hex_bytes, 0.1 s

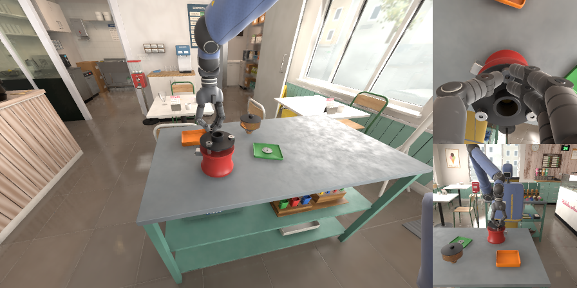R -28 306 580, 0 100 0, 92 0 40, 6, tips 0 -14 176, 15 15 178, -15 14 177. Camera 1336, 0 57 82, 100 0 0

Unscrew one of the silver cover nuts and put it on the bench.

8018067D67FF7FE729FB88007DD81180081780D800800800
